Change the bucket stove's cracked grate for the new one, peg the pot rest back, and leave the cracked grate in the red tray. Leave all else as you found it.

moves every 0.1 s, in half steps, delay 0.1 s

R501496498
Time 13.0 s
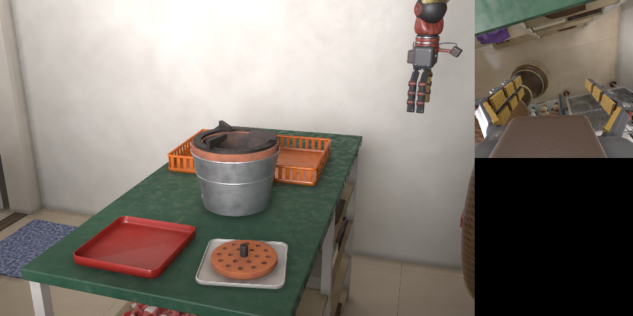C519 R628593616500600499551501586132e645447547

B502500500
B508500500
R499498497 B516501500
B524502500
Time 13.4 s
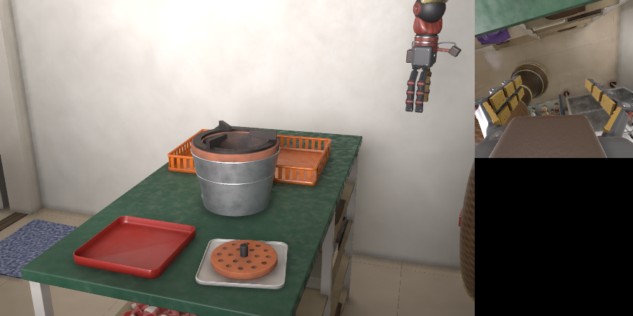C519 R627593617500600499551501586132e644447548

B531502500
B535502501
B538502501
B539502500
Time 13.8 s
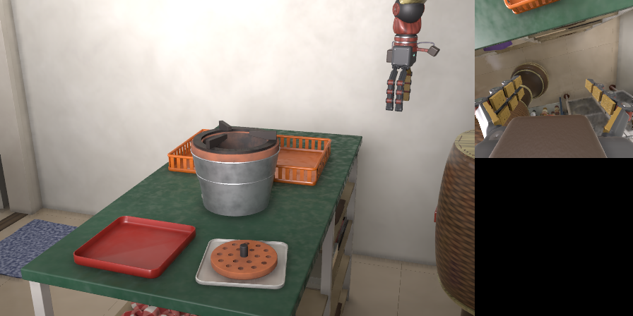C519 R613593623500600499551501586132e632447554

B538502500
B535502500
B530502500
B524501500
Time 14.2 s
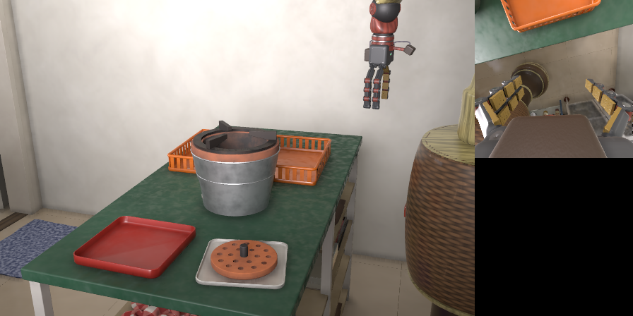C519 R600593630500600499551501586132e618447561

B516501501
B508500501
hold
hold
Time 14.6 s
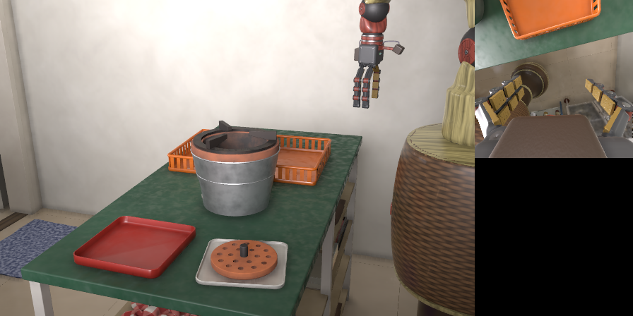C519 R595593633500600499551501586132e612447564

hold
hold
hold
hold
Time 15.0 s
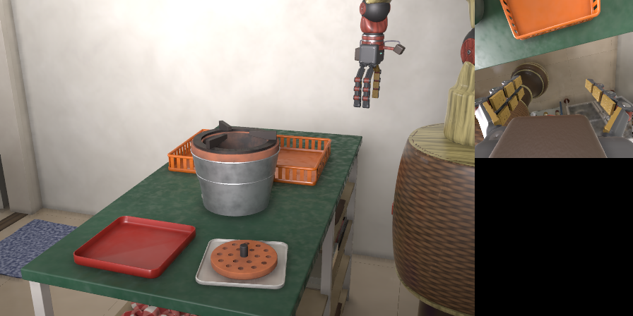C519 R595593633500600499551501586132e611447564

hold
R486496488500500500463
R468494479
R445492468500502500500
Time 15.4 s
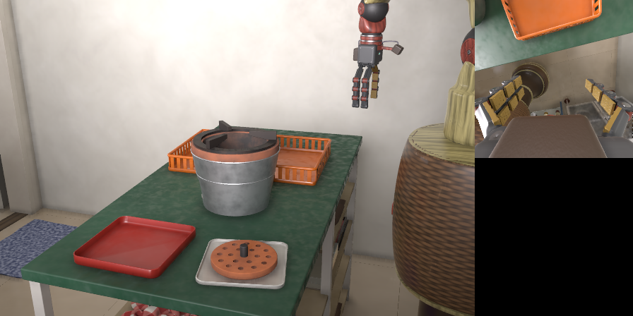C519 R591593631500600499551501586132e610446563

R427490458502504501500
R415490451
R408490446499502502500
R406490447499504502500
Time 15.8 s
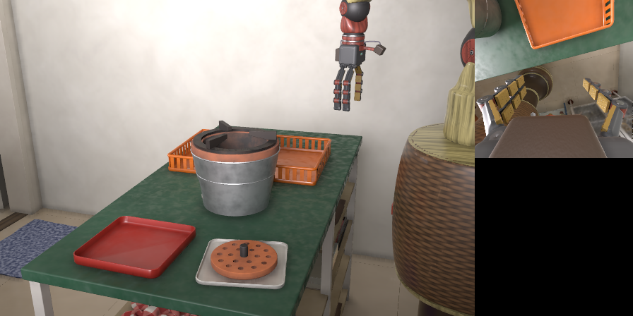C519 R574592621501600500553500585117e603445557

R406490447
R406490447499502502500
R404488446499504502500
R404488446
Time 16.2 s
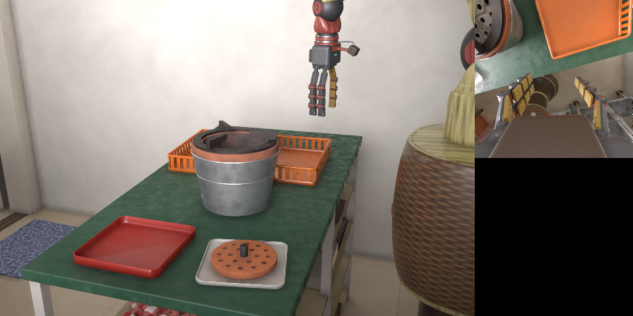C519 R553590610501600500555499583095e594444551

R405490444499504504500
R405490444
R406490447499502502500
R405490448499504502500
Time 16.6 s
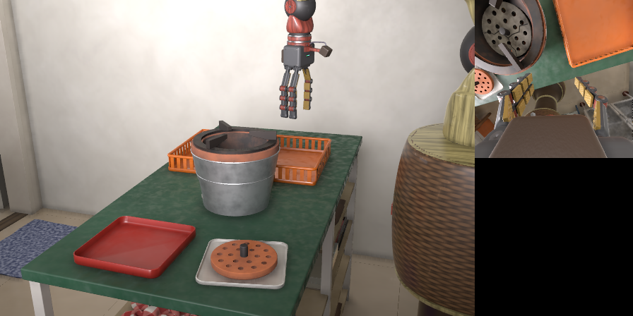C519 R532588598501600501557499582095e586445546

R405490448
R406488447498502503500
R406488447498504503500
R406490447499504502500
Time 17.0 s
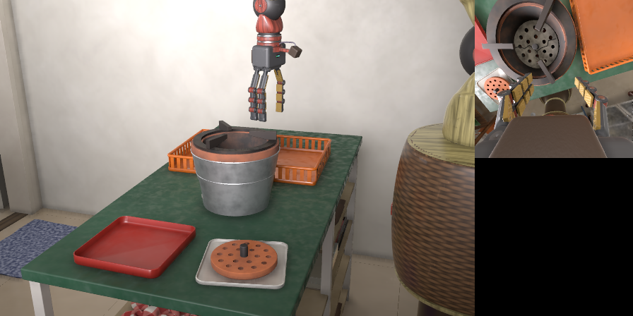C519 R512587586501600500560499580095e576447542

R406490450499504502500
R414490452
R425490457499502502500
R438492466
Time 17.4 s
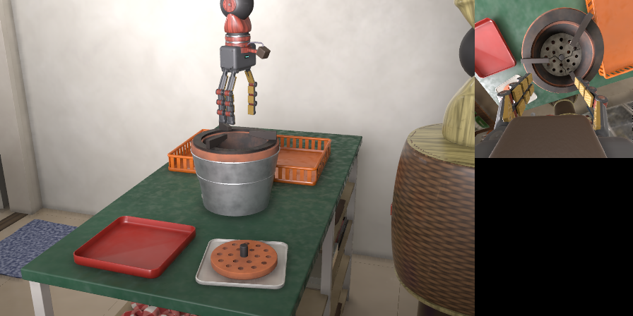C519 R494586577501600500561499579095e569450539

R453492473499502504500
R471494483
R484494492
R492496497
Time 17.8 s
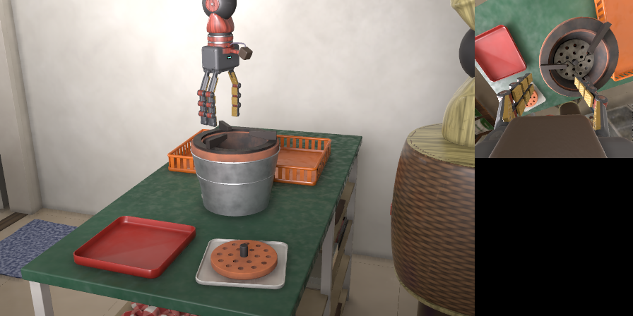C519 R485585571500600500562500578095e563453537

hold
R503498499500500500500
hold
hold
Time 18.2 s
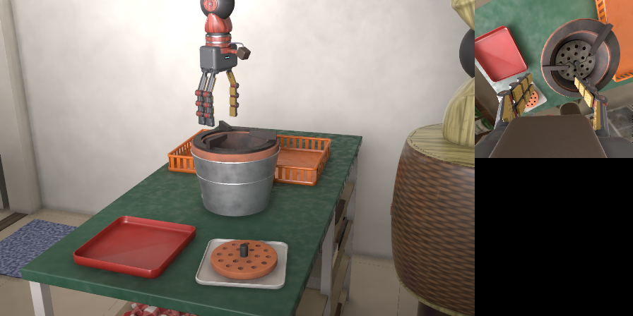C519 R484585571500600500562500578095e562453537

hold
hold
R506494502
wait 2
R503496502
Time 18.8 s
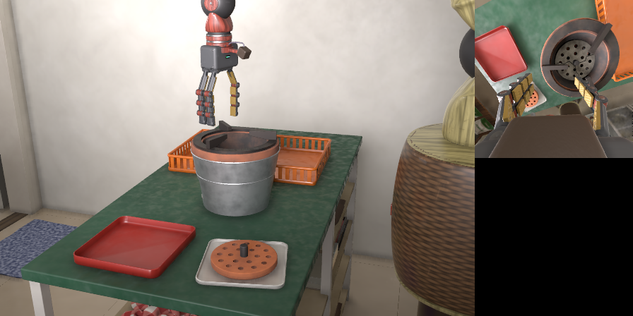C519 R484584571500600500562500578095e563453537

hold
hold
R497510508
R493526514
R491544518
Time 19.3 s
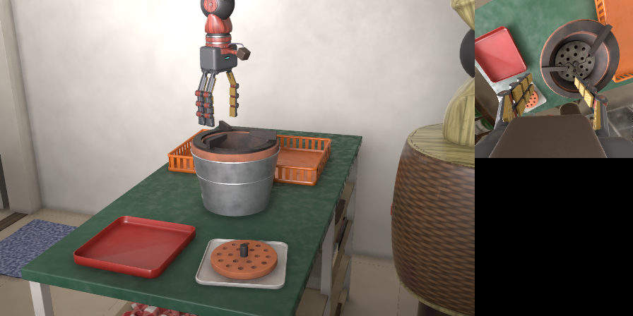C519 R483587573500600500562500578095e561455538

R491550518
R497550512
R501544506500500500460
R503532502499500502460
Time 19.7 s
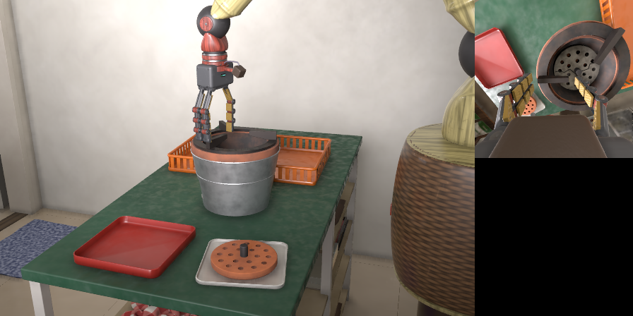C519 R481599575501600500562500578095e555462541

R503520499501500503460
R503508499
R503500499500500500460
R503496502500500500460
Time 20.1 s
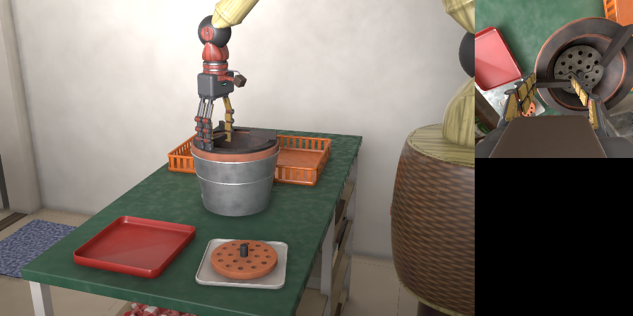C519 R482602575500600500562500578078e554463542

R505496503500500500460
R505498503500500500490
R505498503500500500490
R505498503500500500490
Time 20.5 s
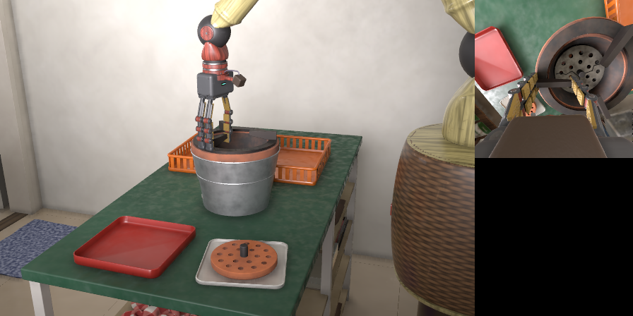C519 R481602575500600499562501578073e554463542

hold
hold
R503484502
R503470502
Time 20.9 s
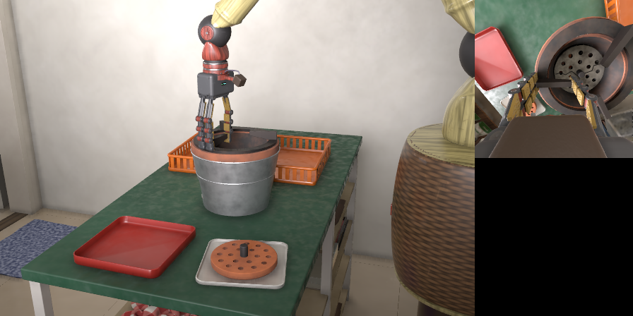C519 R482602575500600499562501578073e554463542

R503448502503500499500
R507432507
R516426530
R526438555
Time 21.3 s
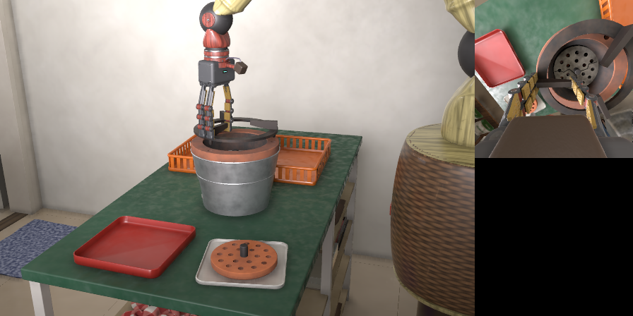C519 R482593576499600498562502578073e558459541

R535466581
R540490594
R543498598
R544494597
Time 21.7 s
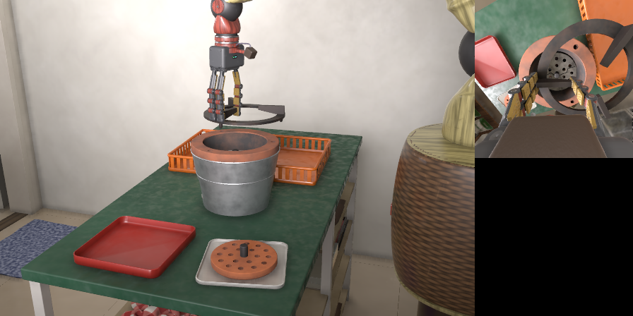C519 R490588597498600497562503578073e564458550

R546494593
R545494595
R544496597
R544500597
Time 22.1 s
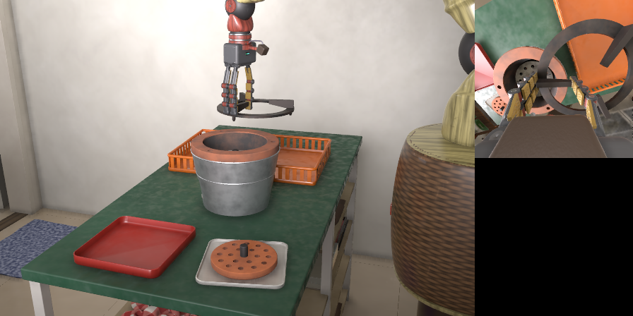C519 R499589618498600497562503578073e567461561

R542510593
R540524587
R537542578
R531558569
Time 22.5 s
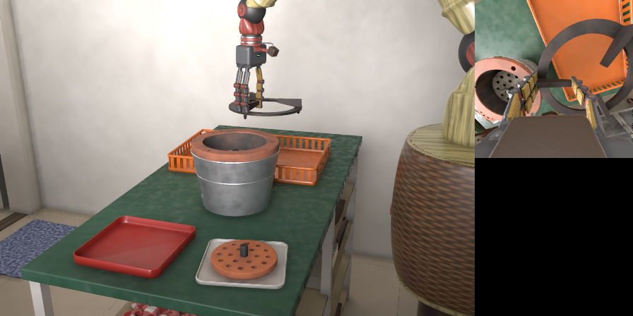C519 R507596638498600497562503579073e568469573

R526572555
R521580545
R517582536
R516580527
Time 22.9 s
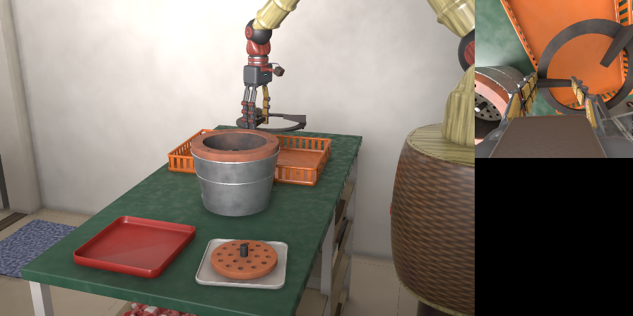C519 R512615649498600497562503578073e566483583

R509572518
R504564508
R502550501
R501536498
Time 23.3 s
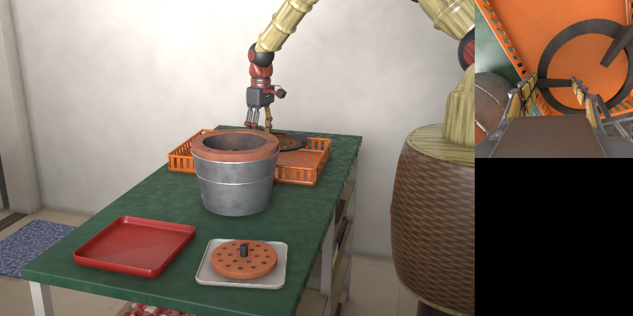C519 R513631652498600498562503578073e564494588

R499520497
R501508496
hold
R501492498
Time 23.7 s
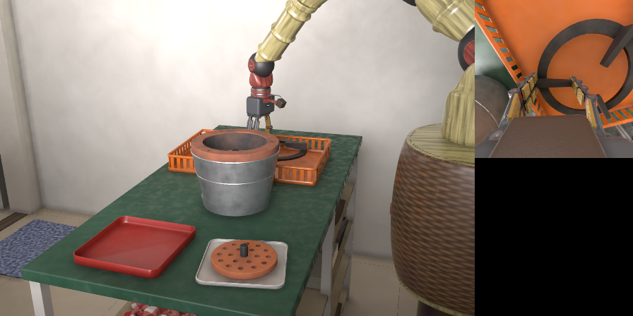C519 R513635652498600498562503578073e563497589

R501490498505500496500
R501492498506500494500
hold
hold
